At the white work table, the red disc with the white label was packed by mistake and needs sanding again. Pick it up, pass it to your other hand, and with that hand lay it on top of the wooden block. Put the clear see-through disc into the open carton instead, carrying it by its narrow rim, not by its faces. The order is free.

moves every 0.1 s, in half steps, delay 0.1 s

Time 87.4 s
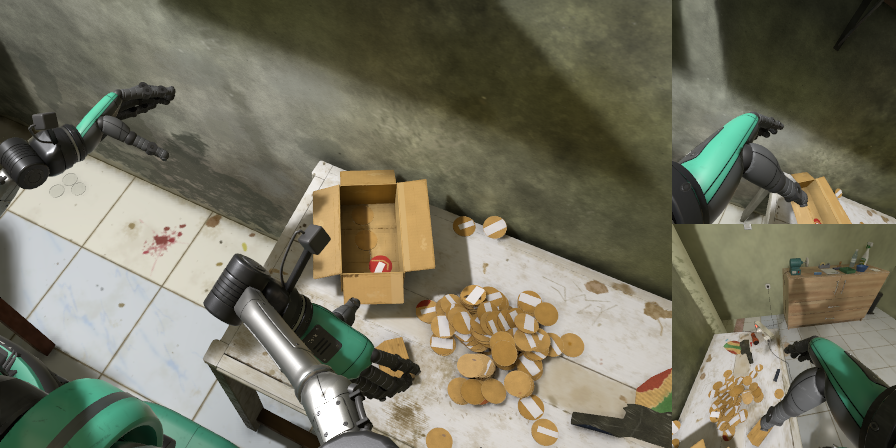C561 R509711329548580536560500420096t515488623i521606624m504606625r487607622l472604602e502634267 L424718423591541506502509400096t515512623i521394624m504394625r487393622l472396602e326738340

hold
Lm500502500
Li498500500m500519499r500511501l500502501
Li496500500m500544485r500542494l502524507
Li495500500m502554462r502563467l506554496
Lm502540457r503550448l507560468
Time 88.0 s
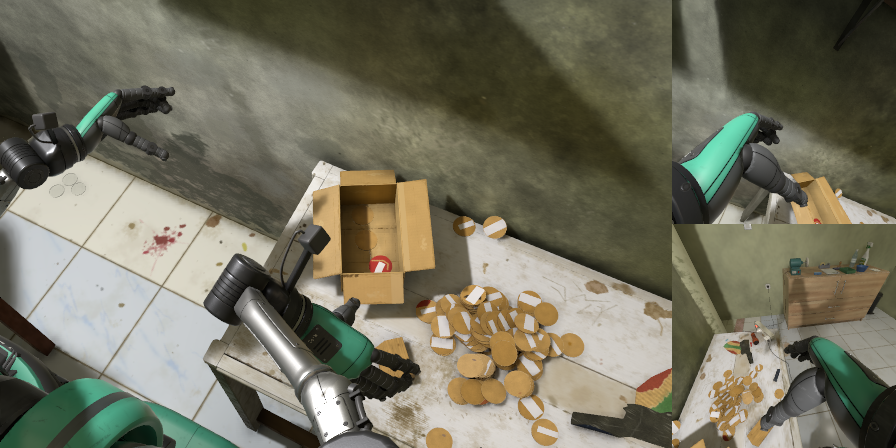C561 R509711329548580536560500420096t515488623i521606624m504606625r487607622l472604602e502634267 L423718423591541506502509400080t515512623i517394624m504440608r488439612l474425609e326738340

Li498500500m502516470l505537455
Ll501510466
Lm500501494l500500486
Lm500500496r500499495l500499494
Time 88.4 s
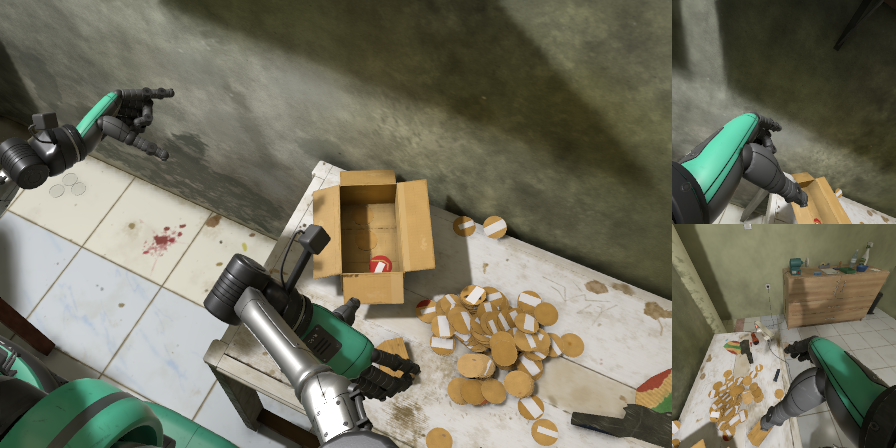C561 R509711329548580536560500420096t515488623i521606624m504606625r487607622l472604602e502634267 L423718423591541506502509400072t515512623i515395624m506456577r490461570l478462563e326738340

Rm500498500 Lm500500497
Ri498500500m500481499r500489501l500498501
Ri496500500m500456485r500458494l502476507
Ri495500500m502445462r502437467l506446496
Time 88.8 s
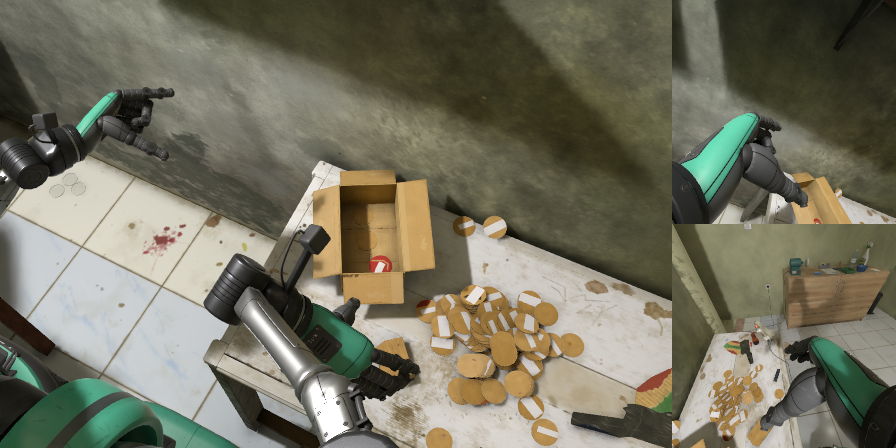C561 R509711329548580536560500420091t515488623i519605624m504583622r487589622l472597606e502634267 L424718423591541506502509400072t515512623i515394624m506456575r490460566l479461560e326738340

Rm502460457r503451448l507440468
Ri498500500m502484470l505463455
Rm501496488l501490466
Rm500499494l500500486
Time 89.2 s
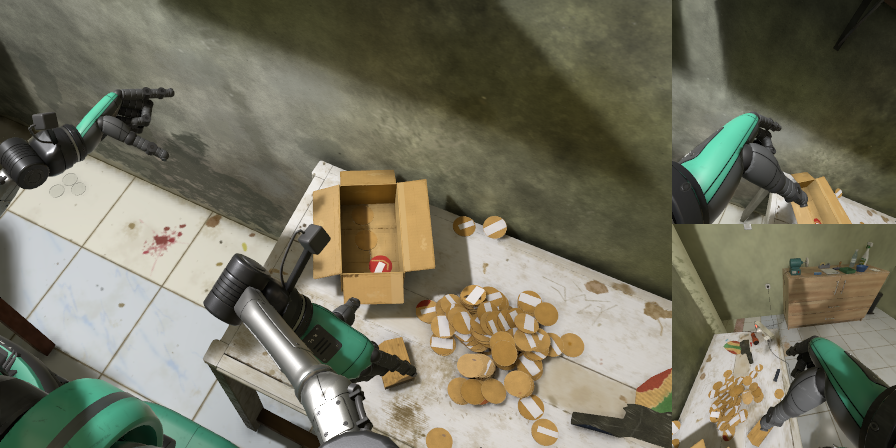C561 R509711329548580536560500420072t515488623i515605624m506544579r490540571l479538566e502634267 L423718423591541506502509400072t515512623i515394624m506456575r490460566l479461560e326738340

Rm500500495r500500495l500501494
hold
R500502500501502502500
R498508501502504508500
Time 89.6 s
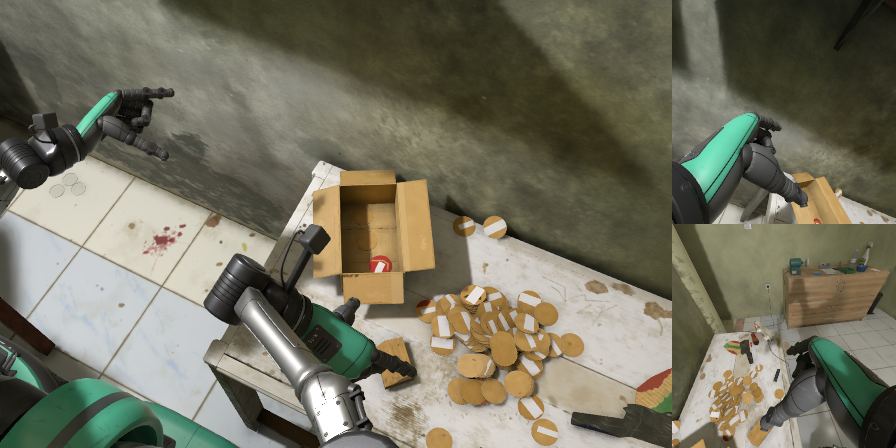C561 R509711329548580536560500420072t515488623i515606624m506544574r490540566l479539560e502634267 L423718423591541506502509400072t515512623i515394624m506456575r490460566l479461560e326738340

R497514503501506513500e500500500
R496518506502508519500e498498501
R493522510505510524500e499498498
R490526511507512530500e499502498
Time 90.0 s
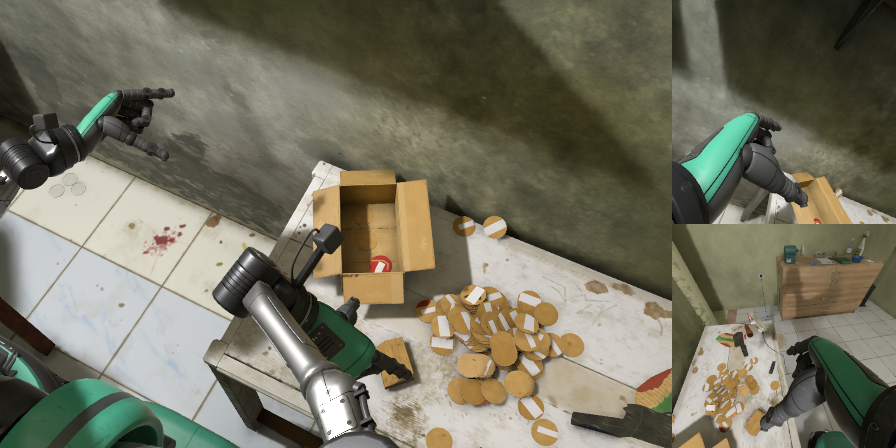C561 R507716330538585536553511416072t515488623i515606624m506544574r490540566l479539560e502634267 L424718423591541506502509400072t515512623i515394624m506456575r490460566l479461560e326738340

R485528516509516533500e502504499
R481526522513518538500e502506495
R479524530518522543500e501504493
R474520534521526545500e501504493
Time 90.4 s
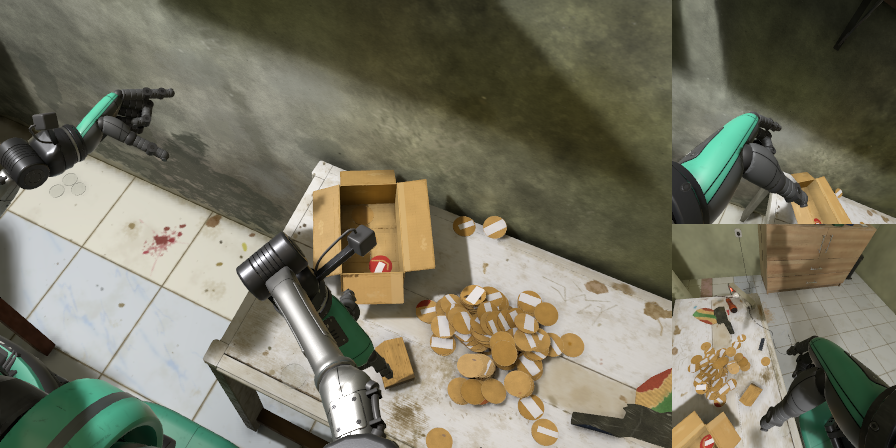C561 R503721336519589541534533412072t515488623i515606624m506544574r490540566l479539560e502635267 L424718423591541505502509400072t515512623i515394624m506456575r490460566l479461560e326738340

R467516539525532548500e503506492
R463508544528540551500e503508488
R458502543530548555500e502510486
R455496545529556557500e503512483
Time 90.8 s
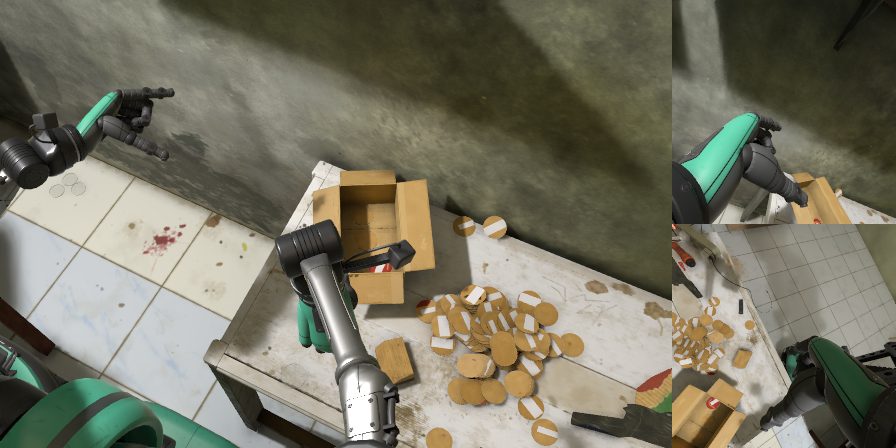C561 R495723344504584554498554416072t515488623i515606624m506544574r490540566l479539560e502636265 L424718423591541505502509400072t515512623i515394624m506456575r490460566l479461560e326738340

R453488546528564560500e502512481
R456480549526572561500e503514479
R466468555523578564500e503516479
R478458561520582568500e503516479
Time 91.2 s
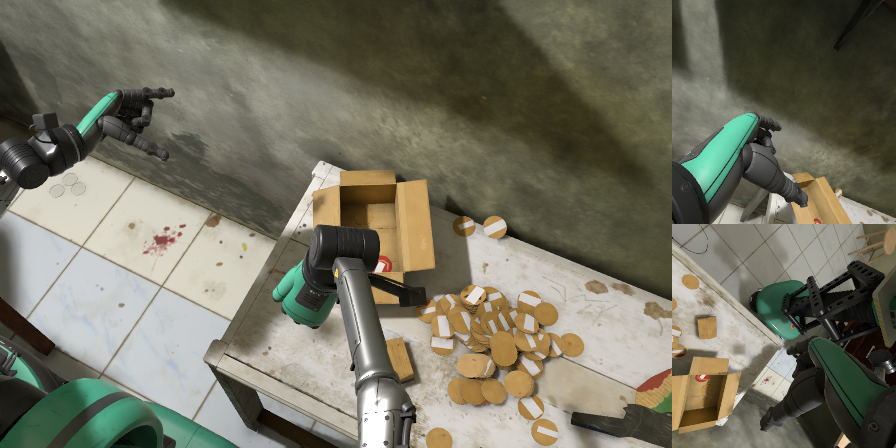C561 R487719356502573568437554444072t515488623i515606624m506544574r490540566l479539560e503637262 L424718423591541506502509400072t515512623i515394624m506456575r490460566l479461560e326738340

R495452566519588570500e503518479
R516446568516592572500e503518479
R536440567515594575500e503520479
R559438565514596577500e503522479
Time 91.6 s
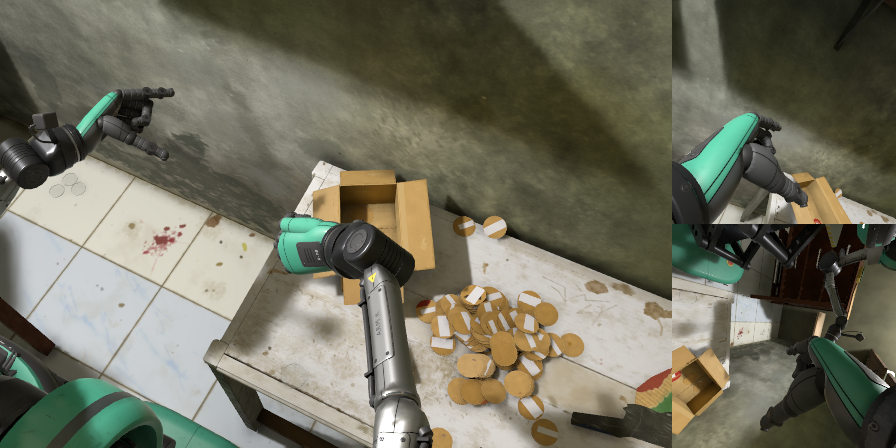C561 R490707370513568573401514505072t515488623i515606624m506544574r490540566l479539560e503640258 L424718423591541506502509400072t515512623i515394624m506456575r490460566l479461560e326738340

R582438559512596578500e503522479
R606438552513598580500e503520483
R628440542514600582500e504522485
R645446528513598584500e505524487
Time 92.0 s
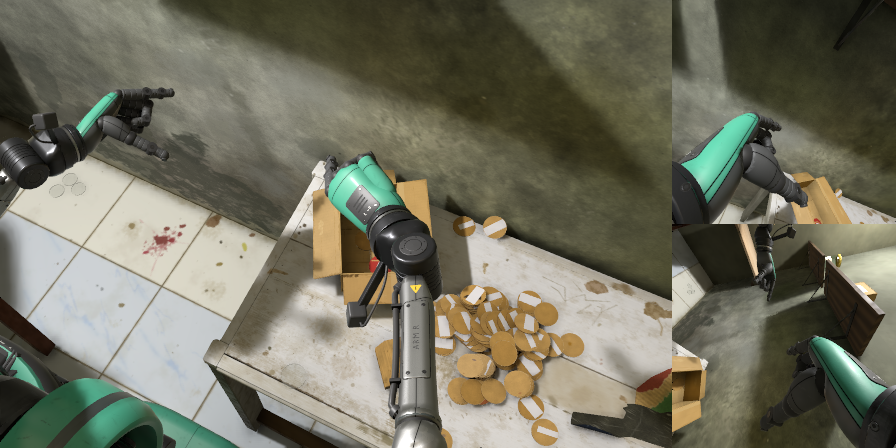C561 R512695380523572566436460566072t515488623i515606624m506544574r490540566l479539560e504643255 L424718423591541506502509400072t515512623i515394624m506456575r490460566l479461560e326738340

R656452509514596584500e505526487
R661462491514596584500
R659474473514594584500
R648486458515590585500e504526489
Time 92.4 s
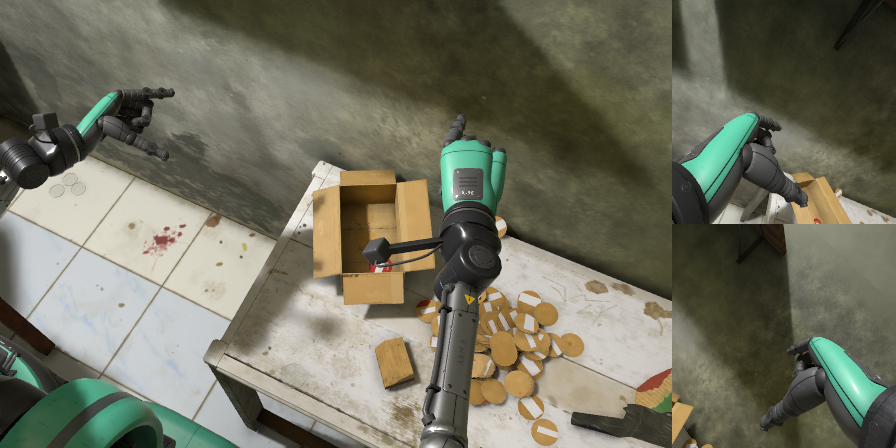C561 R545687378519578559521438575072t515488623i515606624m506544574r490540566l479539560e504647254 L424718423591541505502509400072t515512623i515394624m506456575r490460566l479461560e326738340

R633500445515584585500e504526489
R612514437515578585500e504528489
R591520434514572584500e504528489
R571526434514566584500
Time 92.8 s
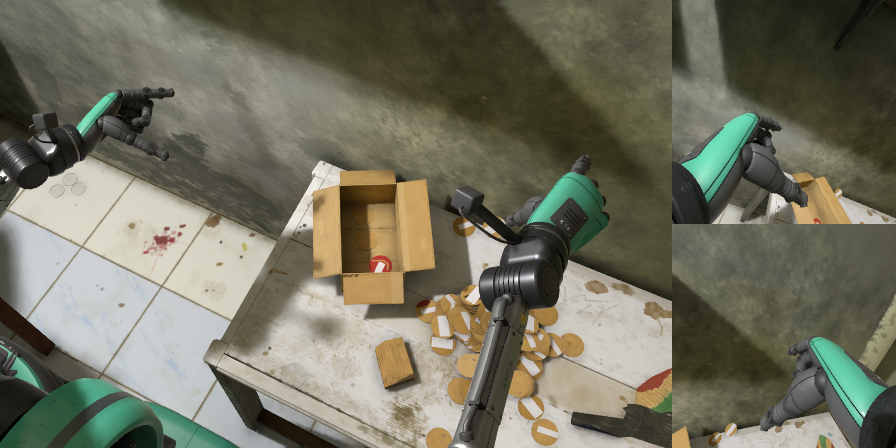C561 R570689364502578563591472532072t515488623i515606624m506544574r490540566l479539560e505651252 L424718423591541505502509400072t515512623i515394624m506456575r490460566l479461560e326738340

R551528439514558584500
R532530445515552579500
R518526452513546576500
R505520458513540571500e502506499
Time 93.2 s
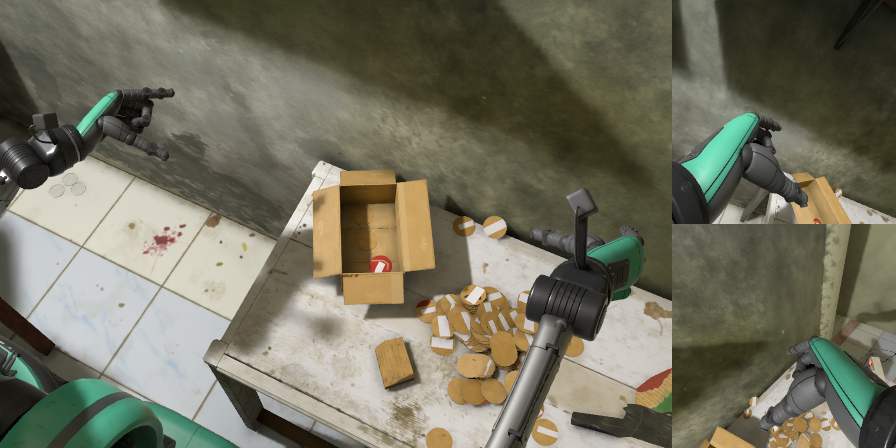C561 R575694354487567573598520499072t515488623i515606624m506544574r490540566l479539560e505655251 L424718423591541505502509400072t515512623i515394624m506456575r490460566l479461560e326738340

R495516465514534568500e502504499
R489508472513528562500
R487504477512522559500
R485500483511518552500
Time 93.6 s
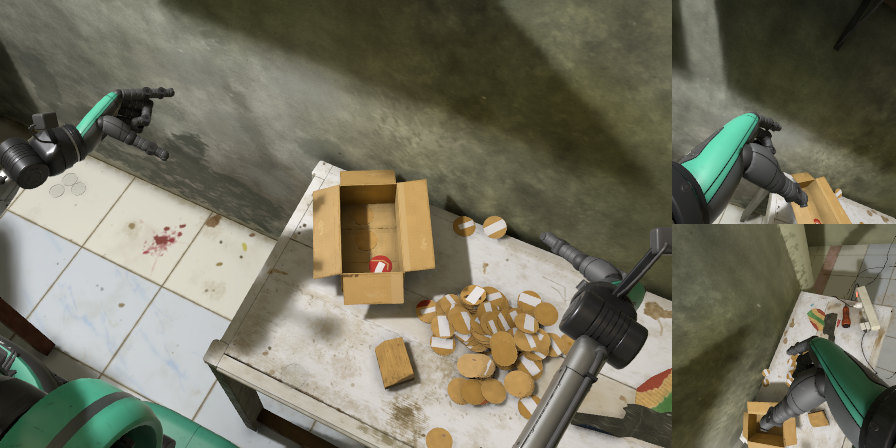C561 R572696348476548584573566484072t515488623i515606624m506544574r490540566l479539560e505657250 L424718423591541505502509400072t515512623i515394624m506456575r490460566l479461560e325738340

R484496485510514546500
R484494490510512540500
R485494491508508532500
R488492492507506525500
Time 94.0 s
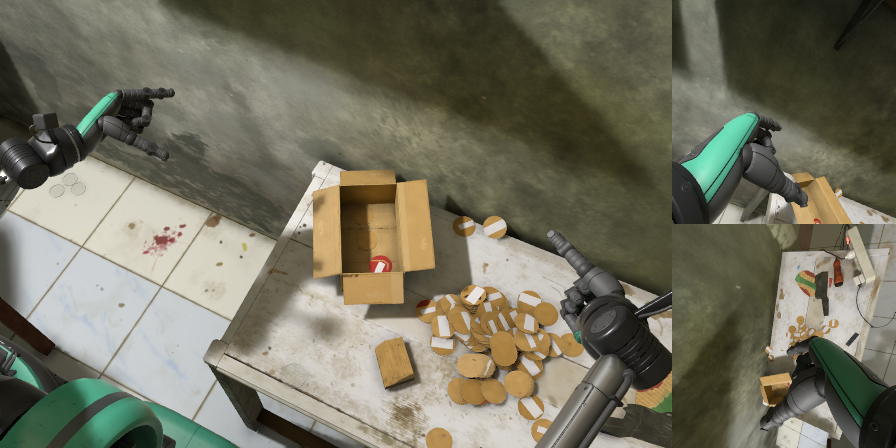C561 R569695346472536589554583484072t515488623i515606624m506544574r490540566l479539560e506659250 L424718423591541505502509400072t515512623i515394624m506456575r490460566l479461560e325738340

R490492493505504520500
R494494496504502514500e498490501
hold
R500498500501500502500
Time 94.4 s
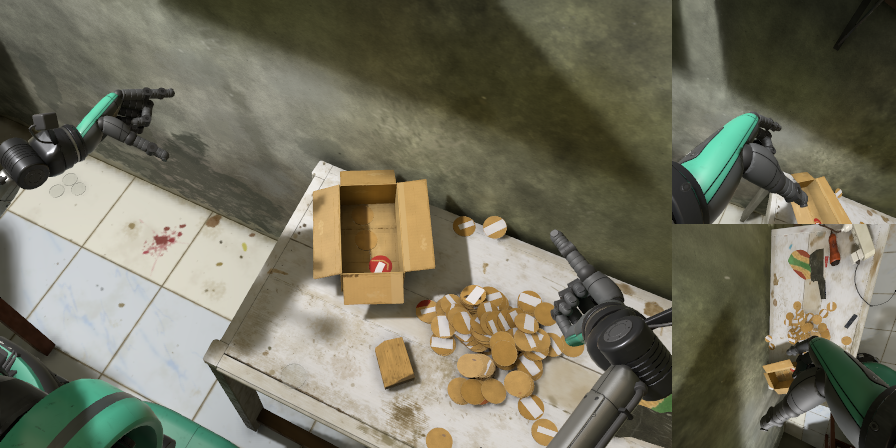C561 R568694346471530591544589486072t515488623i515606624m506544574r490540566l479539560e505658250 L424718423591541505502509400072t515512623i515394624m506456575r490460566l479461560e326738340

hold
hold
hold
L509500485502508504500t500496501i500503501
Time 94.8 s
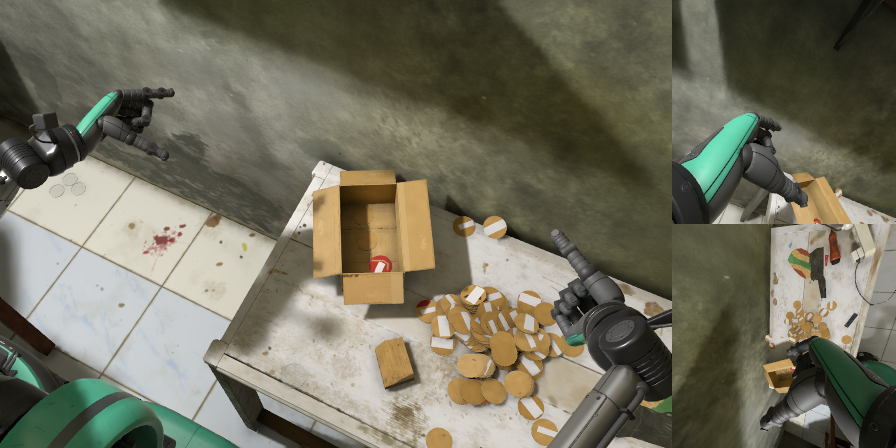C561 R568694346470530591544589485072t515488623i515606624m506544574r490540566l479539560e505658250 L424718423591541505502509400072t515512623i515395624m506456575r490460566l479461560e326738340

L521500468505518506500t500491502i500509502
L531500457509526509500t500489501i500511501
L536502450510532511500t500487500i500512500
L538502445510534513500t500490500i500511500
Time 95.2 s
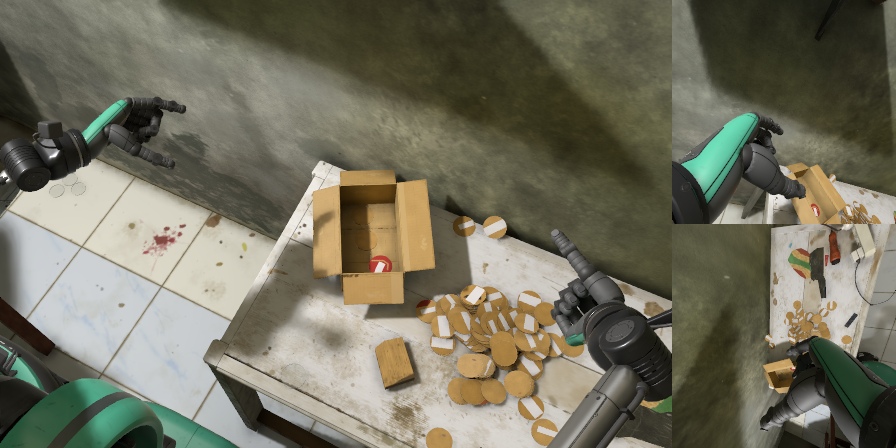C561 R568694346470530591544589485072t515488623i515606624m506544574r490540566l479539560e505658250 L429719415588547493485514402053t515500625i515407625m506456575r490460566l479461560e322736345

L540502444510536513500t500489500i500512500
L541502446510536513500t500487500i500513500
L539502447509536514500t500499500i500501500
L539502447510536513500t500494500i500505500m500500498r500500498l500500498
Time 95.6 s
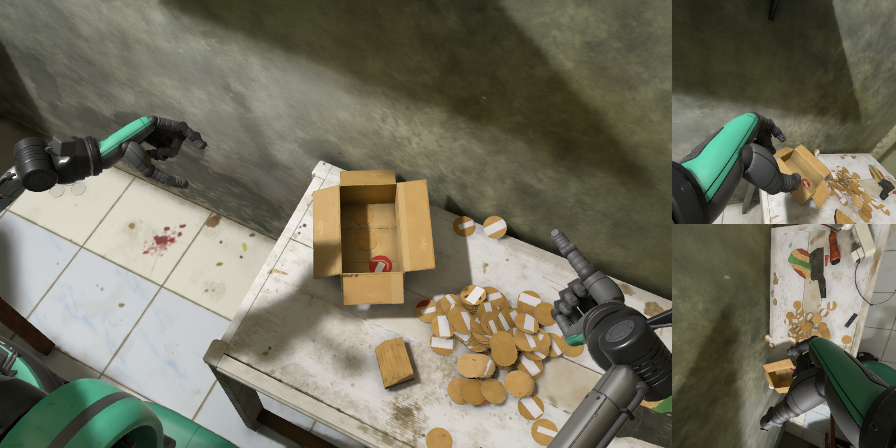C561 R568694346470530591544589485072t515488623i515606624m506544574r490540566l479539560e505658250 L437720402579556475460518410034t515487625i515420625m506456575r490460566l479461560e320732354

L539502447510536513500t500498500m500500499r499500500l501500500
L540502448510536513500r500500501
L538502449510536513500t500501500i500501500m500500501r500500501l500500501
L538502449510536513500t500495499i500505499m500500499r500500499l500500499
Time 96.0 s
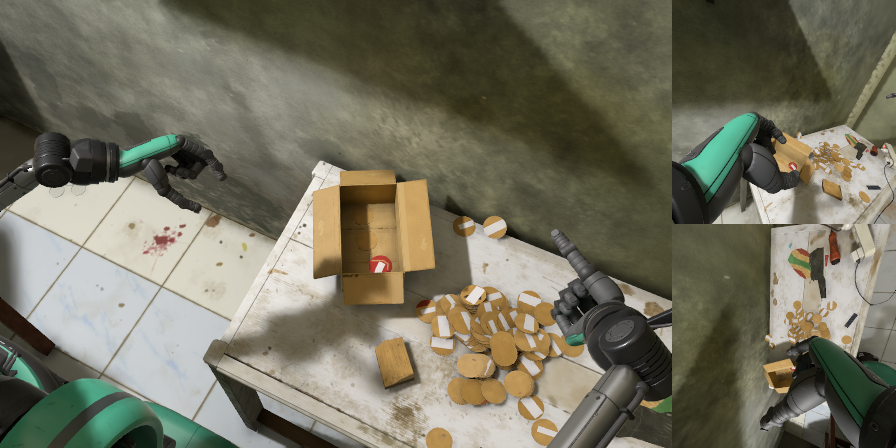C561 R568694346470530591544589485072t515488623i515606624m506544574r490540566l479539560e505658250 L445721390563566460434519427031t515486625i516424625m506456574r490460566l479461560e324728363

L537502447510536513500t500498500i499500500m500500501r500500499l500500499
L539500447510536513500t500497500i500502500
L539500447511534515500t499500500i500498500m500500501r500500501l500500501
L540502448511534515500
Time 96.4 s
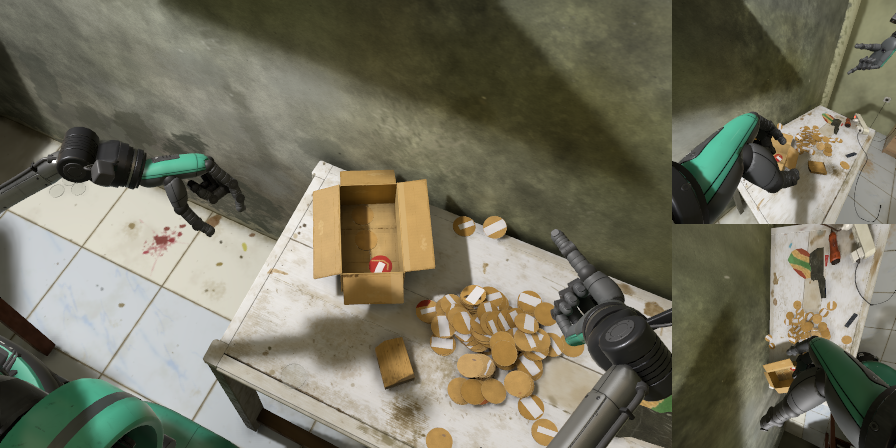C561 R568694346470530591544589485072t515488623i515606624m506544574r490540566l479539560e505658250 L453722378544576452416516448027t515482624i515425625m506456574r490460566l479461559e333725370

L539502447510534513500
L540502444510536513500
L542502443510536513500
L542502443510534513500t501500500
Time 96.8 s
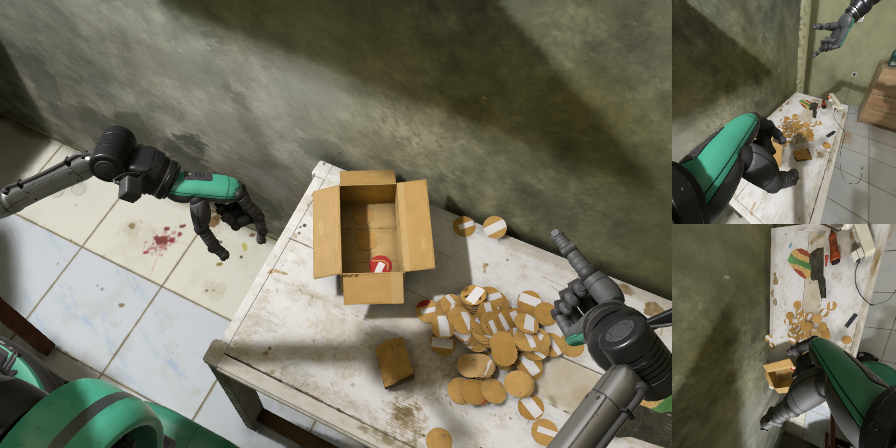C561 R568694346470530591544589485072t515488623i515606624m506544574r490540566l479539560e505658250 L461723366524582449404511472027t515483624i515424625m506456574r490460566l478461560e346720375

L542502443510534513500
L541502441510534513500
L539502442510532513500
L535502451509526509500
